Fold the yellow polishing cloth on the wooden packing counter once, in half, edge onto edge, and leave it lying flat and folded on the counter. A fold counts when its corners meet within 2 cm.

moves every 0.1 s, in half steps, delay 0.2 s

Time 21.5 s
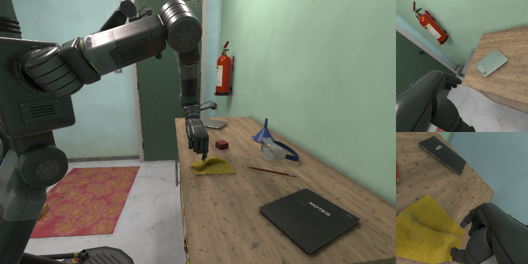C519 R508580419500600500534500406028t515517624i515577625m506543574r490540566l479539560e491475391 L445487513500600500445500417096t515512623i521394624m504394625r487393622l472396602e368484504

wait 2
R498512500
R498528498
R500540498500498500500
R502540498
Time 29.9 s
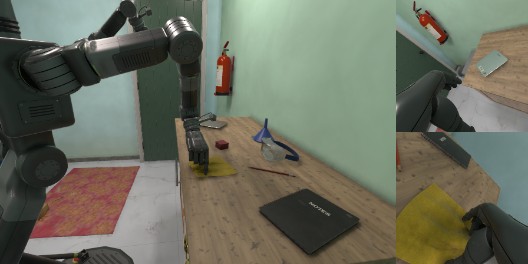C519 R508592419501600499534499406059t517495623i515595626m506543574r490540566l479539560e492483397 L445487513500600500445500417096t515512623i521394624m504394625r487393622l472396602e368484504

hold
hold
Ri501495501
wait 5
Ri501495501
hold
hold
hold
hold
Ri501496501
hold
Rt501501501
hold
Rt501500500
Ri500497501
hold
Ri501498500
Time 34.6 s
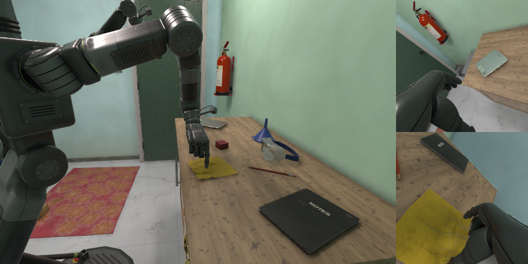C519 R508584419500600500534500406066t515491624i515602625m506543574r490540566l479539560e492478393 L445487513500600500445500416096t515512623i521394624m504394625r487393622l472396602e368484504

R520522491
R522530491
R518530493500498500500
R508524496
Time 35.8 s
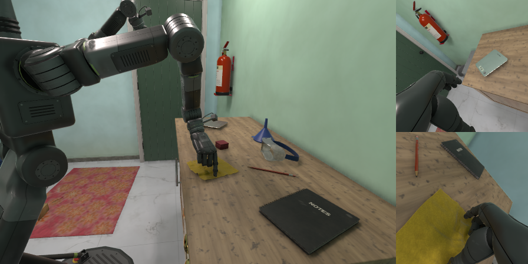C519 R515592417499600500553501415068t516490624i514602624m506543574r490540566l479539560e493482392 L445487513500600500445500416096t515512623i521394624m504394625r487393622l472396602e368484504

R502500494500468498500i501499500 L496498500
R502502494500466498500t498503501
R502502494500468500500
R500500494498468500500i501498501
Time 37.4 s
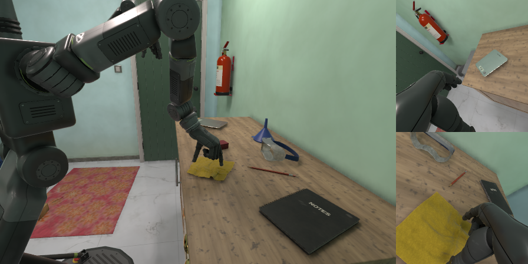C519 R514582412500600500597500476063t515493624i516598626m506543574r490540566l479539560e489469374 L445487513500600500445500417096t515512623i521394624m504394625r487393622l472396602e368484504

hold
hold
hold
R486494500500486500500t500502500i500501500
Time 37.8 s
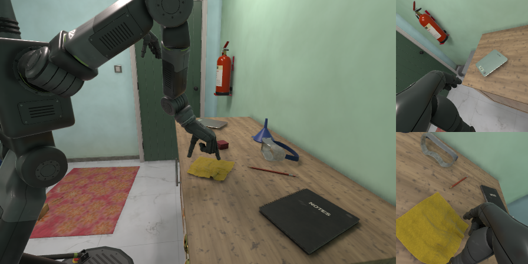C519 R511577411500600500599500484065t515492624i515600625m506543574r490540566l479539560e487465369 L445487513500600500445500417096t515512623i521394624m504394625r487393622l472396602e368484504

R474492497500470502500t500508500i500495500
R468492495500460504500t500512500i500490500
R468492495500460504500t500512500i500489500e487484472
R468494497500460502500t500512500i500490500
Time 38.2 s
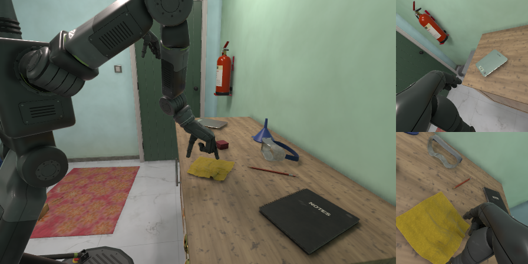C519 R509577411499600500600501494061t515495624i515599626m506543574r490540566l479539560e486464367 L445487513500600500445500417096t515512623i521394624m504394625r487393622l472396602e368484504

R470496497500462502500t500513500i500489500
R470502497500462504500t500512500i500489500
R470508497500462504500t500511500i500490500
R474524497500468502500t500509500i500488500
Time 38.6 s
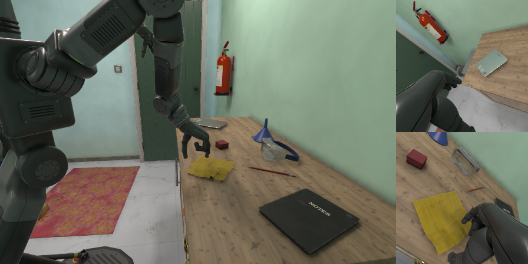C519 R503576410497600499598503521039t515510625i515585626m506543574r490540566l479539560e484462361 L445487513500600500445500417096t515512623i521394624m504394625r487393622l472396602e368484504

R478538497500476502500t500508500i500494500e518538487
R488542498500486502500t500502500i500493500
R494534500t500503500
R498518502t500504499i500492498m500500499r500500499l500500499
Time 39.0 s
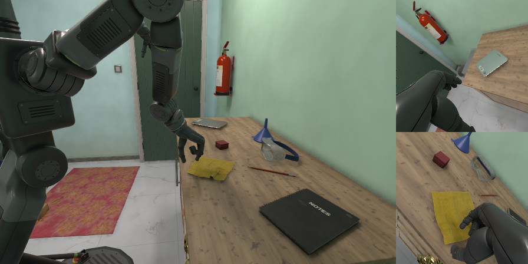C519 R499579409496600498591505541022t515521625i515573626m506543574r490540566l479539560e485466357 L445487513500600500445500417096t515512623i521394624m504394625r487393622l472396602e368484504

R498506500t500501500i500499500m500501500r500500499
Rt500501500m500500501r500501500
Rm500500501r500500501
hold
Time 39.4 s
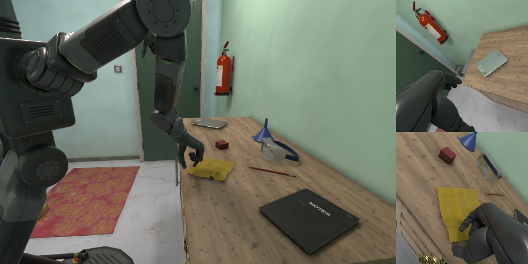C519 R498586409495600498589506545014t515526624i515566625m506543574r490540566l479539559e488471356 L445487513500600500445500417096t515512623i521394624m504394625r487393622l472396602e368484504

R498506500
R498522502
R500532502
R500530500
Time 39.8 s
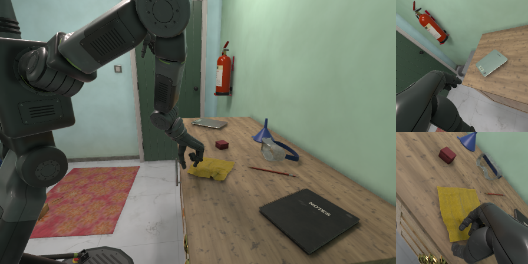C519 R498586409495600498589506545015t515525624i515568626m506543575r490540566l478539559e488472355 L445487513500600500445500417096t515512623i521394624m504394625r487393622l472396602e368484504

R488518496500500498500e508526494
R466506489502500496500e502520488
R453508480504500490500
R455512481511500480500i500499499
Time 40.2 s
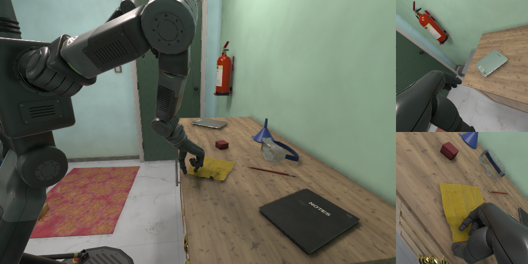C519 R498591410496600498589505545015t515525624i515568626m506543575r490540566l478539559e490479354 L445487513500600500445500417096t515512623i521394624m504394625r487393622l472396602e368484504

R463514483515500470500i500498499
R470514487517500467500i500496499
R476512489517500467500
R476510489517500467500i500495499
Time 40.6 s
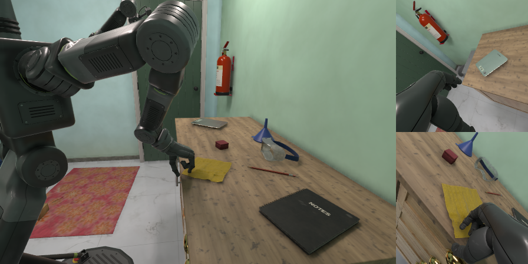C519 R491592407510599505589489545017t515525624i515571626m506543575r490540566l478539559e490491345 L445487513500600500445500417096t515512623i521394624m504394625r487393622l472396602e368484504

R478510491517500467500i501494499e435624414
R480510491517502465500e425618422
R482510491519502465500
R482510495519500465500i500496500
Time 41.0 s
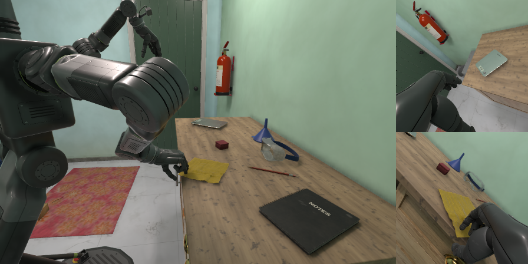C519 R489594406530594515584466543016t515525624i515570625m506543575r490540566l478539559e483515330 L445487513500600500445500417096t515512623i521394624m504394625r487393622l472396602e368484504

R488502500515498470500
R498486506
R506478508
Ri500502500
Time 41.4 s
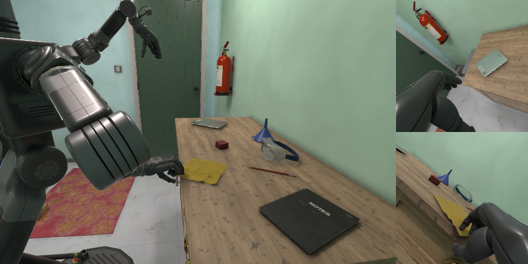C519 R487595405553580527572440536015t515525624i515568625m506543575r490540566l478539559e469532320 L445487513500600500445500417096t515512623i521394624m504394625r487393622l472396602e368484504

R500494504
hold
hold
Rt500503500i500498500
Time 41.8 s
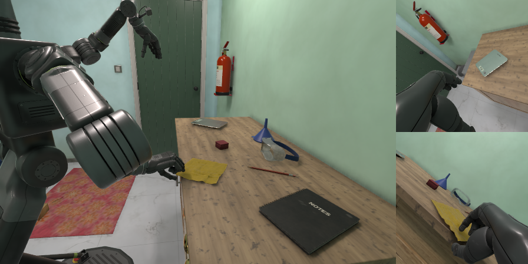C519 R488593406555579528571439536014t515525624i515566625m506543575r490540566l478539559e470530321 L445487513500600500445500416096t515512623i521394624m504394625r487393622l472396602e368484504

Rt500505500i500496500
Rt500505500
Rt500505500i500496500
Rt500504500i500496500
Rt500504500i500496500
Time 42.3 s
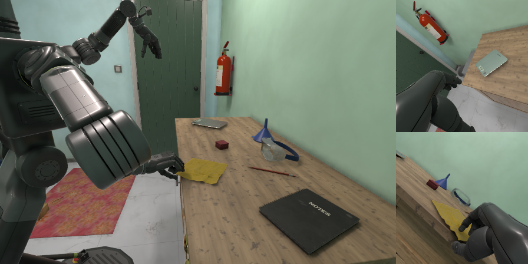C519 R488593406555579528571439536009t515529624i516564625m506543575r490540566l478539559e470531321 L445487513500600500445500417096t515512623i521394624m504394625r487393622l472396602e368484504

Rt499504500i500496500
Rt499504500i500496500
Rt500505500i501496500
Rt500505500i500495500
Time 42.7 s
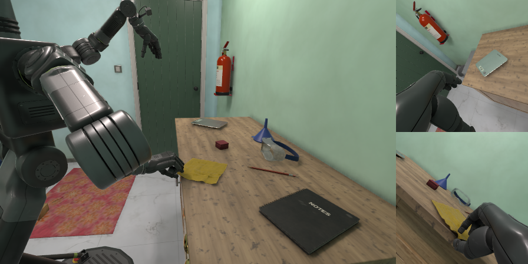C519 R488593406555579528571439536003t515534624i516561625m506543575r490540566l478539559e470531321 L445487513500600500445500417096t515512623i521394624m504394625r487393622l472396602e368484504

Rt500505500i500495500
Rt500505500i500495500
Rt500506499i501494499
Rt500507499i501493498
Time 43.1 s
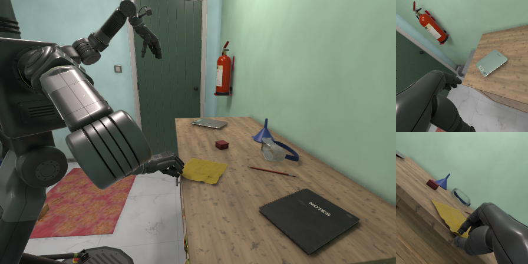C519 R488593406555579528571439536000t515539625i516556626m506543575r490540566l478539559e470531321 L445487513500600500445500417096t515512623i521394624m504394625r487393622l472396602e368484504

Rt500506499i501495499
Rt500508497i501492497m500500499r500500499
Rt501512496i502487496m500500497r500500497l500500498
Rt502515494i503484494l501500497
Rm500500497r500500497
Rm500500497r500500497l501501498
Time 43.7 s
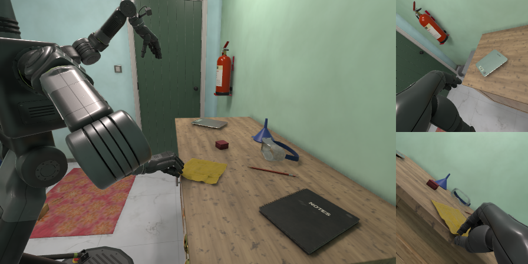C519 R488593406555579528571439536000t515540625i516555626m506544574r490540565l478539559e470531321 L445487513500600500445500417096t515512623i521394624m504394625r487393622l472396602e368484504

Rm500500497r500500497l501501498
Rm500500497r500500497l500500498
Rm500500497r500500497l500500498
Rm500500497l500500498
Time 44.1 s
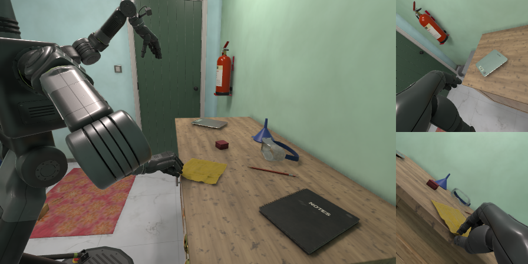C519 R488593406555579528571439536000t516539625i517554626m506544570r490540562l479540555e470531321 L445487513500600500445500417096t515512623i521394624m504394625r487393622l472396602e368484504

R502496502m500500497r500501497l500501498
R514486506494502512500m500500497l500501498
R528474513487502526500
R537468519483504533500m500501498r499501499l500501499
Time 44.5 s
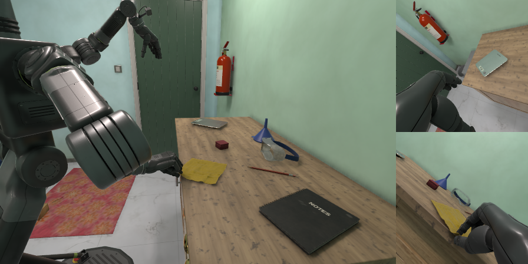C519 R488593406555579528571439536000t516539625i517554626m506544566r490540559l479540553e470530321 L445487513500600500445500417096t515512623i521394624m504394625r487393622l472396602e368484504

R543466523483508535500t500514496i501488496
R541472523483512535500i501487496r500502499e574348612
R543472521485516534500t501515495i502486495e543362595
R546476515487522532500t501516495i502485495e516390563
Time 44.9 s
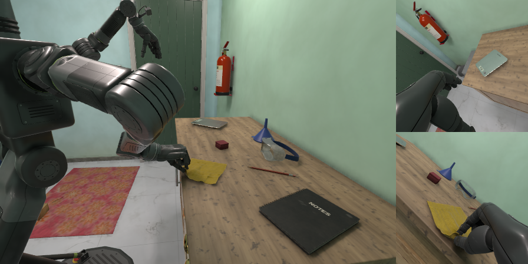C519 R493589408540589520581455538000t516539625i517554626m506544563r490541557l478541551e485510333 L445487512500600500445500417096t515512623i521394624m504394625r487393622l472396602e368484504

R544478509489524532500t501517494e501412542
R540480505491526532500t501518494i502486495e495428532
R538480505493528530500
R538482503495530528500t501516495i502488496
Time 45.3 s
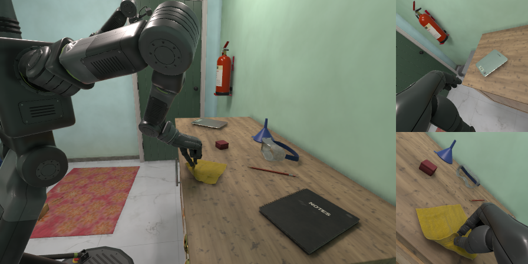C519 R503584412517598506594482529000t515538626i516552626m506545563r490543556l478542551e491486348 L445487513500600500445500416096t515512623i521394624m504394625r487393622l472396602e368484504

R536484501495530526500t501515495i502489496
R534488499497532526500t500511497i501493498
R532492497499532524500m500500502r499500501l500499501
R530494495501534522500m500500503r499499502l501499502e497484520
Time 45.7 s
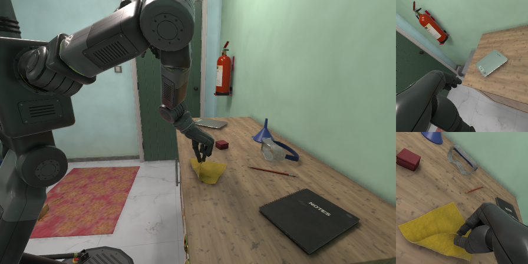C519 R510581412498600501599502510000t515538626i516553626m506545563r490543556l478542551e489476353 L445487513500600500445500417096t515512623i521394624m504394625r487393622l472396602e368484504

R530496493501534520500
R528500489501534518500r500499502
R526504487503536516500l500500501
R525508483503536516500m500499501
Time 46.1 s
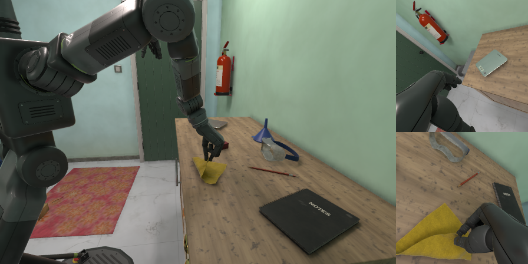C519 R517580412482598504598518487000t515538626i516553626m506545566r490542558l479541553e489473357 L445487513500600500445500416096t515512623i521394624m504394625r487393622l472396602e368485504

R523508481503536516500
R519508475504536514500
R515508464506536514500
R506510448506538512500
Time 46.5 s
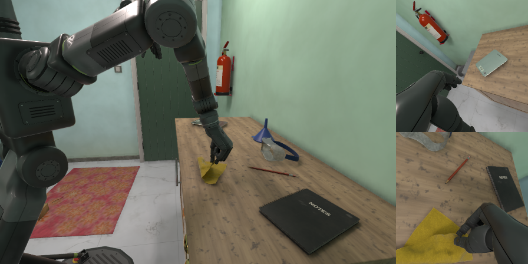C519 R522581409473595512589530464000t515538626i516553626m506544567r490541559l478541554e490476356 L445487513500600500445500417096t515512623i521394624m504394625r487393622l472396602e368484504

R496510436506536510500e488512452
R486510434506530508500e485500460
R484508441504524506500e485492467
R489502466502514504500
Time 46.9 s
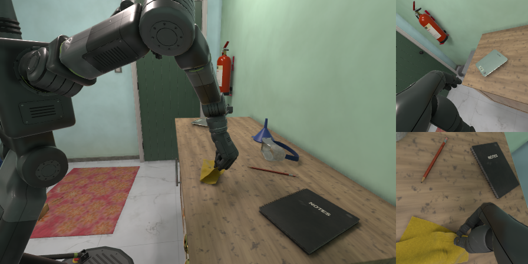C519 R524584400469592524574539445000t515538626i516553626m506544567r490541559l478541554e489480349 L445487513500600500445500417096t515512623i521394624m504394625r487393622l472396602e368485504

R494500486
hold
hold
hold
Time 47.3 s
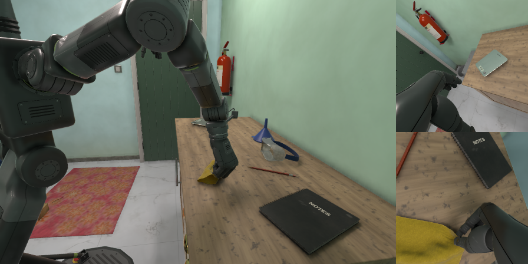C519 R522585393469590529565543438000t515538626i516553626m506544567r490541559l478541554e487478345 L445487513500600500445500417096t515512623i521394624m504394625r487393622l472396602e368484504

R494506504
R490516508
R486520508
R488518508
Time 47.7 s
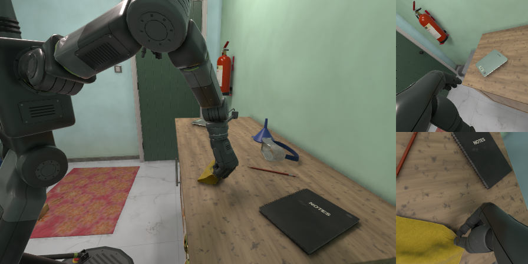C519 R522586393469590529566543438000t515538626i516553626m506544567r490541559l478541554e487479345 L445487513500600500445500417096t515512623i521394624m504394625r487393622l472396602e368484504

R492510506
hold
hold
hold
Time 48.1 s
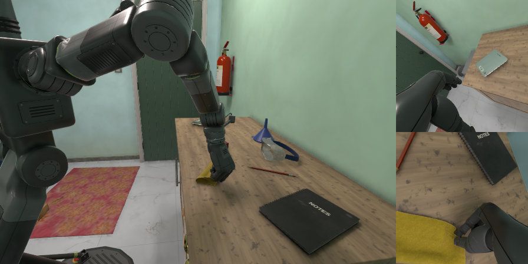C519 R520590394469590529566543438000t515538626i516553626m506544567r490541559l478541554e488483345 L445487513500600500445500417096t515512623i521394624m504394625r487393622l472396602e368484504

Rt501509497i501494498m500500501r500500501l501500501
Rt500500499i500502500m500500503r500500502
Rt500491499i499512500m500500506l500500502
Rt500489499i498517500m500500506r500500502l501498504
Rt500488499i498516499r500500502
Rt500493499i499508499m500500502r500500502
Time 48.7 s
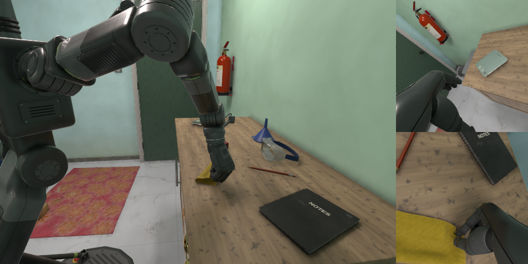C519 R520590394469590529566543438000t515536626i516553626m506544569r490541560l479541555e488483345 L445487513500600500445500417096t515512623i521394624m504394625r487393622l472396602e368484504

Rr500500502l500500502
Ri500501500r500500502
hold
Rr500499501
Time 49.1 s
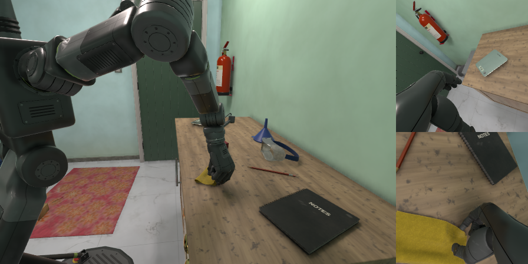C519 R520590394469590529566543438016t515525624i515568625m506544574r490541563l479539559e488483345 L445487513500600500445500417096t515512623i521394624m504394625r487393622l472396602e368484504

R500494492500500498500r500499501
R509486482
R511470476496500494500r500500501
R509448478490498488500
R497438482485492483500
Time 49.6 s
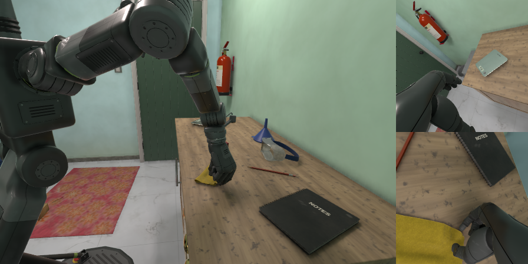C519 R522588392470591529566542438016t515525624i515568625m506544574r490540565l479539560e488481345 L445487513500600500445500417096t515512623i521394624m504394625r487393622l472396602e368484504

R483440483485486481500
R472450485487482484500
R472460489488484488500e475446515
R480472491490488492500t500501500
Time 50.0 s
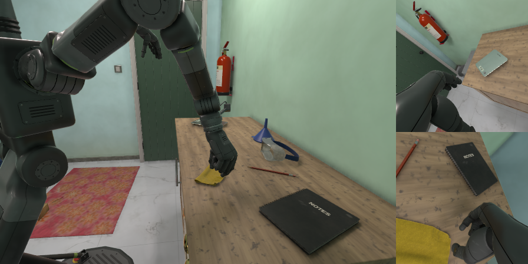C519 R521577388479596518574528439016t515525624i515569625m506544574r490541566l479539560e484469347 L445487513500600500445500417096t515512623i521394624m504394625r487393622l472396602e368484504

R488486496
hold
hold
hold
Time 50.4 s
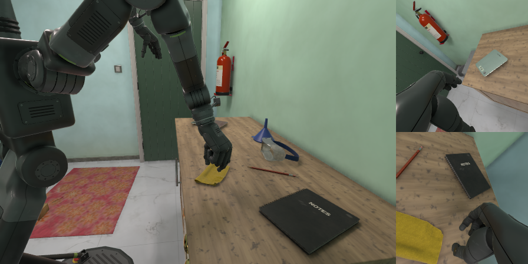C519 R518573386483598512579521443015t515525624i515568625m506544574r490541566l479539560e480461350 L445487513500600500445500417096t515512623i521394624m504394625r487393622l472396602e368484504

R497502524500498498500
R494508550500496498500
R493516578498492498500
R493522594498492498500e540540555
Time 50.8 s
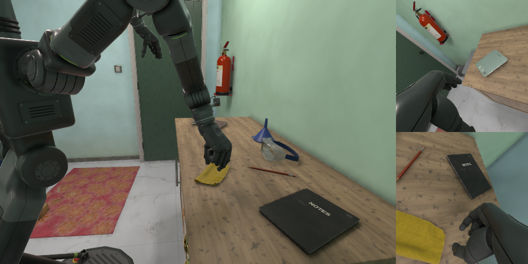C519 R518574389483598512580521444015t515526624i515569625m506544574r490541566l479539560e481462350 L445487513500600500445500417096t515512623i521394624m504394625r487393622l472396602e368484504

R493524604500492498500e537532579
R493522604500492498500
R493520604500490496500
R491524598500490498500
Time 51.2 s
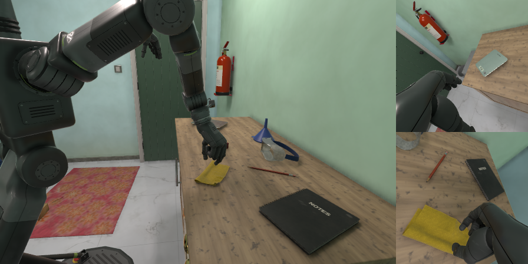C519 R517578408484598510583519448015t515526624i515569625m506544574r490541566l479539560e488469361 L445487513500600500445500417096t515512623i521394624m504394625r487393622l472396602e368484504

R492530574500494498500
R495536546500496498500
R495532520
R496526506
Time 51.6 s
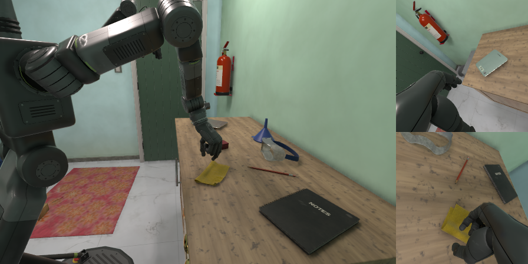C519 R516585426485599507586517452015t515526624i515569625m506544574r490541566l479539560e492473380 L445487513500600500445500416096t515512623i521394624m504394625r487393622l472396602e368484504

R494512502502500500500
R492502504
R488496508
R488496508
